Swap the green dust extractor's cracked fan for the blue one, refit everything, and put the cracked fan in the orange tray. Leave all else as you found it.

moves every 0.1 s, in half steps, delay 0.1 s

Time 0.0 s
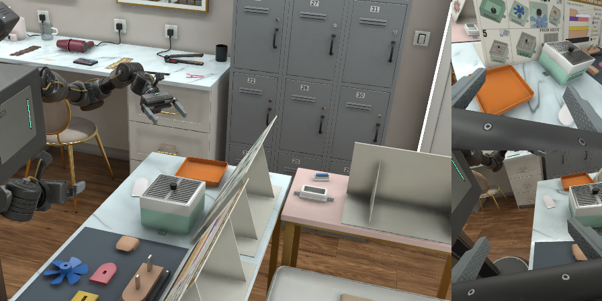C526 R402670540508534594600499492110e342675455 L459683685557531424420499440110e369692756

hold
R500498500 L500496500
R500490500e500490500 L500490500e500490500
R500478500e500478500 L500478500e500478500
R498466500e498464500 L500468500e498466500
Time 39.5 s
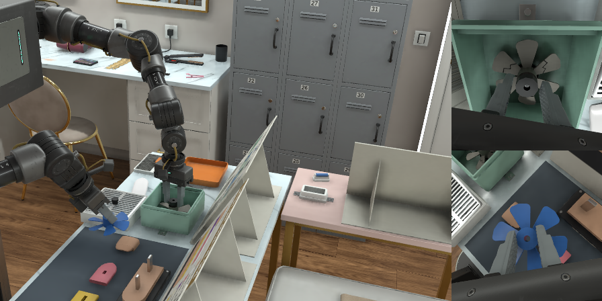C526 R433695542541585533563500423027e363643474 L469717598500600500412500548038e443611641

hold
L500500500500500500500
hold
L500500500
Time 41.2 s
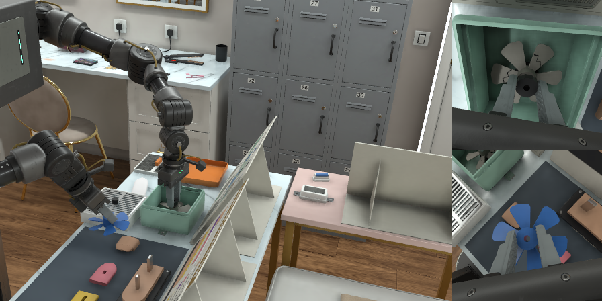C526 R433695542541585533563500423027e363643474 L469717598500600500477500403028e442624646

L500500500500390500500
L500500500500390500500
L500500500500388500500e498508498
L500500500500390500500e502494496
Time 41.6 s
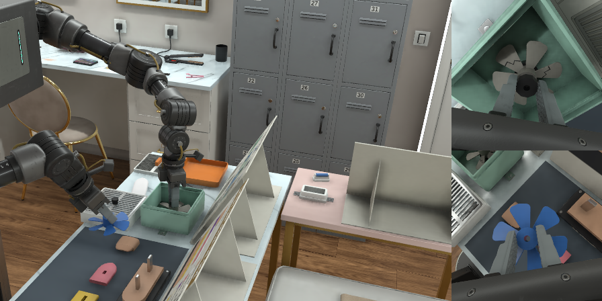C526 R433695542541585533563500423027e363643474 L469717598500600500551500414028e441627647

L500500500500392500500
L500500500500392500500e500502498
L500500500500390500500e500500498
L500500500500390500500
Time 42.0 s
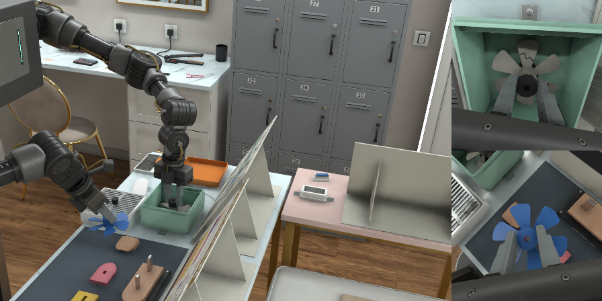C526 R433695542541585533563500423027e363643474 L469716598500600500594500465028e441627647

L500500500500390502500e498500496
L500500500500390502500e500494496
L500500500500390500500
L500500500500388500500e500498500
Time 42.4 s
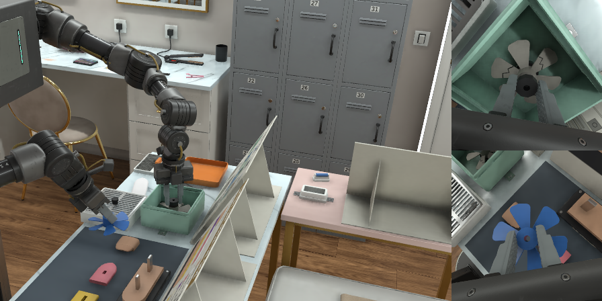C526 R433695542541585533563500423027e363643475 L469716598500600500588499548028e441627646

L500500500500388502500
L500500500500390500500e500498498
L500500500498414500500
L500500500498454500500
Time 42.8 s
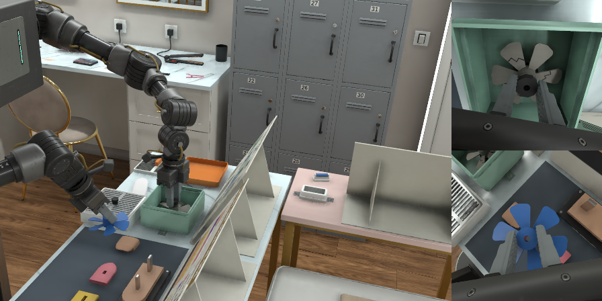C526 R433695542541585533563500423027e363643475 L469716598500600501537499593028e440627646

hold
hold
hold
L500500500500500500510
